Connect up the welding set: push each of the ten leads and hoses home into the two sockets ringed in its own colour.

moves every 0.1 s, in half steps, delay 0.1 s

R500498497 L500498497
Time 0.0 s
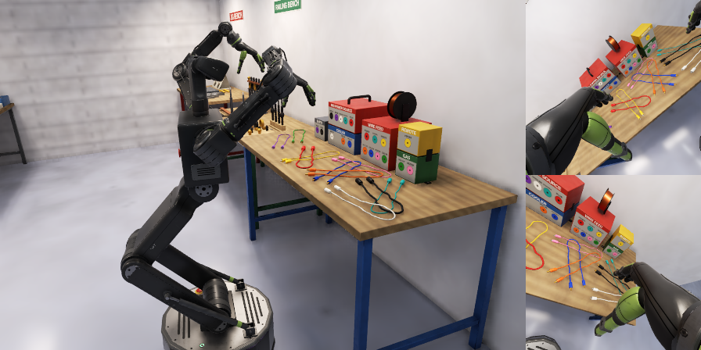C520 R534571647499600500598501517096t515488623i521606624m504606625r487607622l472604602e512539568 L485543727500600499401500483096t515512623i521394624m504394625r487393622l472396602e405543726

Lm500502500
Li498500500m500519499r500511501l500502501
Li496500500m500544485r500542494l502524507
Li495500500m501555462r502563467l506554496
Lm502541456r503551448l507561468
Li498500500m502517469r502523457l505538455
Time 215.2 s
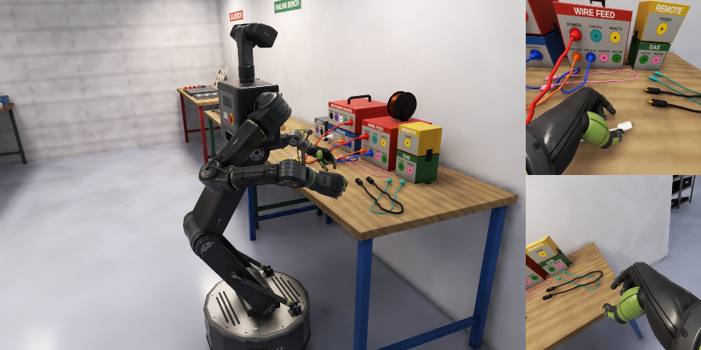C520 R555623548529557576593499464019t515524624i515571625m507543574r490540566l478539560e454613556 L575655682534574443414500449019t514477624i515429625m506457574r490460566l479461560e468636725

L504506495t501495499i501504499m500499500r500501500l500501500
L505508494t501484496i502515496m500500498r500500498l500500499
L505508494t499503501i499497501m500500501r500500501l500500501
L505508494t500493498i500507498m500500499r500499499l500499499
L505508494500498500500t499510503i498491503m500500502r500500501l501500501
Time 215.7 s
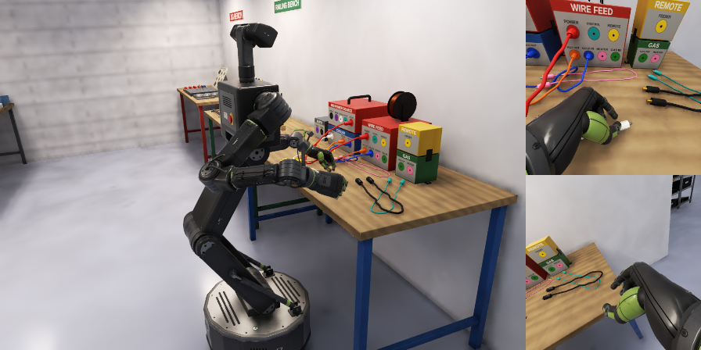C520 R555623548529557576593499464019t515524624i515571625m507543574r490540566l478539560e454613556 L576657680534575443414500449002t516465622i516440623m507456573r490460565l478461559e468637724

L504508495
L504508495
L505510496
L504510498t500501500
L503510500
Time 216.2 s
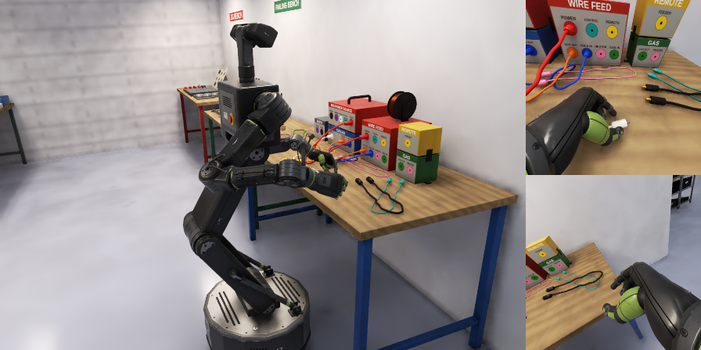C520 R555623548529557576593499464019t515524624i515571625m507543574r490540566l478539560e454613556 L577660678535575443415500448013t515473625i515434626m507456575r490460566l479461559e469638721

L501512498
L502512501
L502510501
L502510501
L502512501
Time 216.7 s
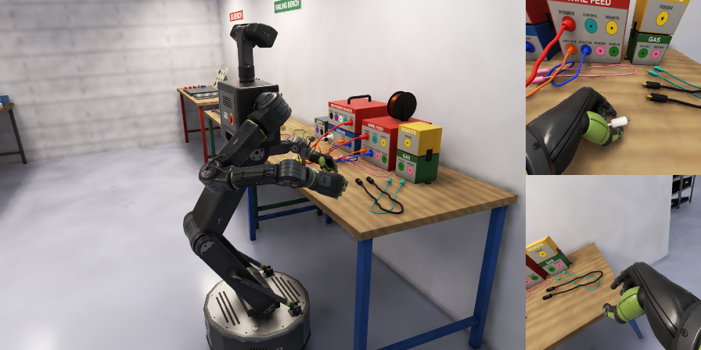C520 R555623548529557576593499464019t515524624i515571625m507543574r490540566l478539560e454613556 L577663678535574443415500448013t515473625i515434626m507456575r490460566l479461559e468639720

L502498501
Lt498501500
L502498501
hold
L500500503
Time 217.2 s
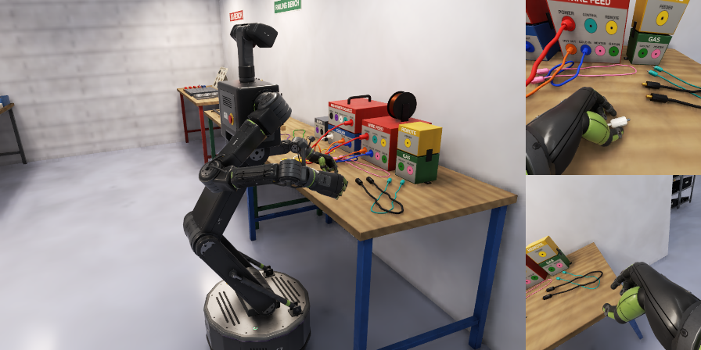C520 R556623548529557576593499464019t515524624i515571625m507543574r490540566l478539560e454613556 L577663678535575443415500448013t515473625i515434626m507456575r490460566l479461559e468639720

hold
Lt500494500i501506500
hold
Lt500494500i501506500
Lt499494500i500506500
Lt500493498i500507498m500500499
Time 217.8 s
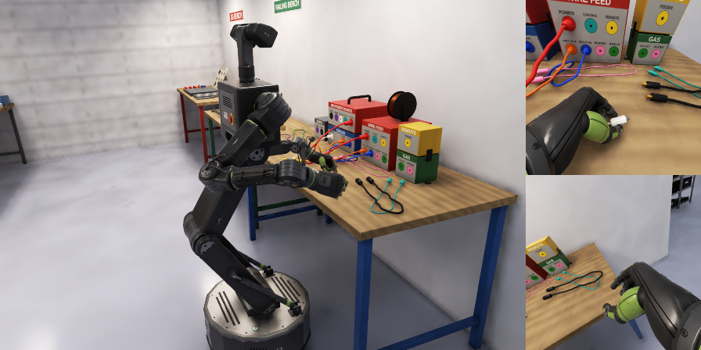C520 R555623548529557576593499464019t515524624i515571625m507543574r490540566l478539560e454613556 L577663678535575443415500448006t515468625i516439626m507456575r490460566l479461559e468639720

Lt502482493i503518493m500500497r500500498l500500498
Lt503473488i505526487r500500497
Lt502482493i503517493m500500497l501500497
Lt501484494i502515494m500500497r500500497
Lm500500497r500500497l501499497
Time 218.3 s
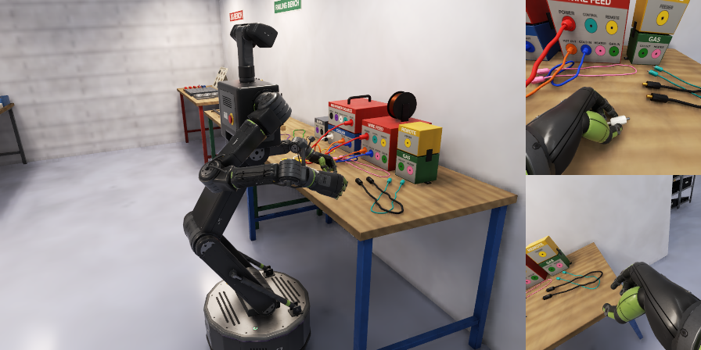C520 R555623548529557576593499464019t515524624i515571625m507543574r490540566l478539560e454613556 L577663678535575443415500448003t515467624i516441625m507456571r490460563l479461557e468639720

Lt502484495m500500497
Lm500500497r500500497l500500498
Lm500500497l500500498
Lm500500497r500499497l500500498
hold
L500500500m500500497r500499498l500499499
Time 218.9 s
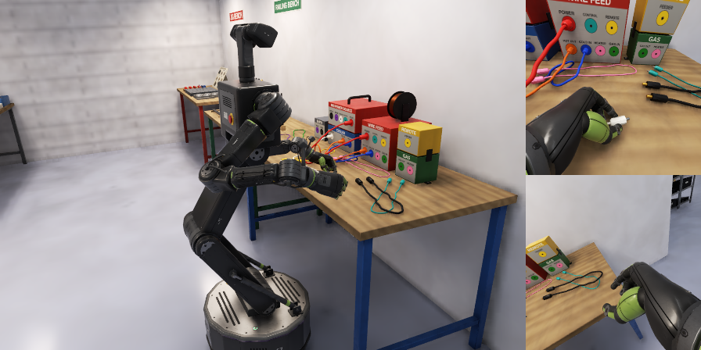C520 R555623548529557576593499464019t515524624i515571625m507543574r490540566l478539560e454613556 L577663678535575443415500448004t515467624i516441625m507456566r490460558l479460553e468639720

hold
hold
L502498501m500499499r499499499l500499499
L502484501
L502466504
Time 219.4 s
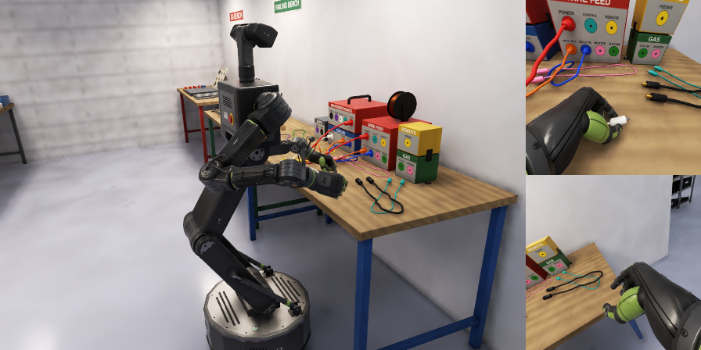C520 R555623548529557576593499464019t515524624i515571625m507543574r490540566l478539560e454613556 L577662678535575443415500448004t515467624i516441625m507455563r490458557l478459551e468639720

L505438514500496500500r500498499
L511414526500490500500
L517402540499484502500
L524398555499478502500e553488516
L527400565500476500500
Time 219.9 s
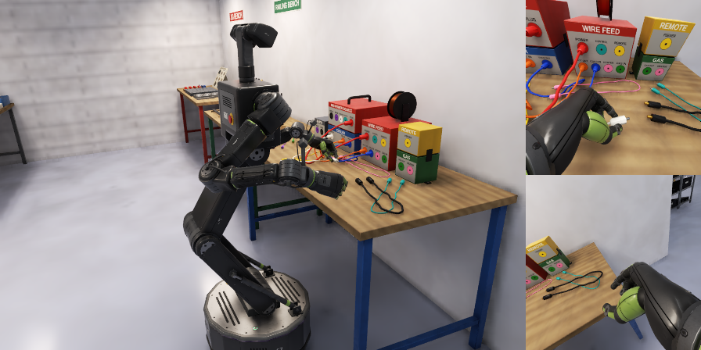C520 R555623548529557576593499464019t515524624i515571625m507543574r490540566l478539560e454613556 L579642684540575446420500440004t515467624i516441625m507455563r490457556l478458551e474638722

L528404570502474501500
L528408573502472501500
L529414579502470501500
L525426588502470501500
L520436597500468503500e549466528
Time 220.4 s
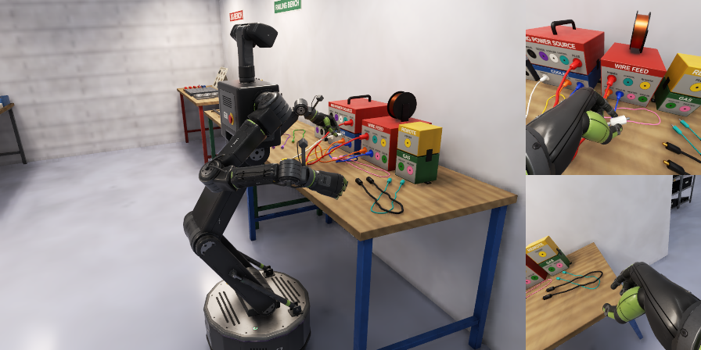C520 R556623548529557576593499464019t515524624i515571625m507543574r490540566l478539560e454613556 L587617705551575459438500422004t515467624i516441625m507455563r490457556l478458551e491633726

L517452605499466502500e533468532
L515468611500464500500
L510482614502464501500
L506490616502464501500
L503498617502464501500t502482494i503517493
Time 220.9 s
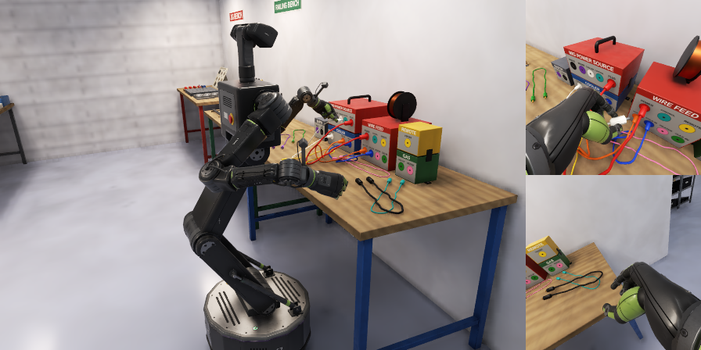C520 R556623548529557576593499464019t515524624i515571625m507543574r490540566l478539560e454613556 L591608735560576477466499406004t515467624i516441625m507455563r490457556l478458551e499625733

L502502616502464501500e501482523
L496504614502460501500t503478492i504520491e502482521
L489506609502458501500t503475490i504523489e504484515
L478514603500456503500t504472488i505527487e502490511
L474520600500454503500t505468486i503529485e501492508
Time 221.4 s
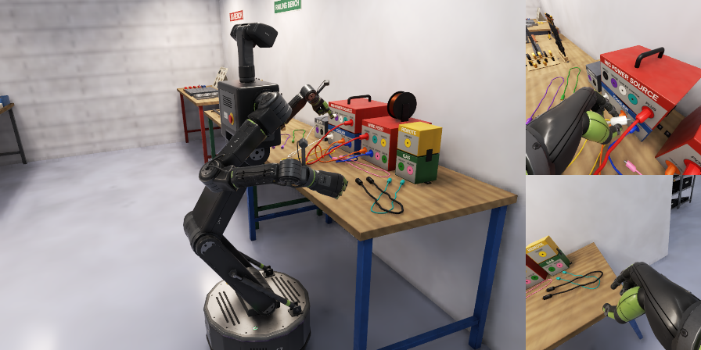C520 R556623548529557576593499465019t515524624i515571625m507543574r490540566l478539560e454613556 L590609766563577500501499400003t514467624i519442625m507455563r490457556l478458551e500621738

L477528592500454503500t507466483i504532482e506494505
L487534585502458501500i506531483e513490502
L516536562500472500500
L544530535
L545518516
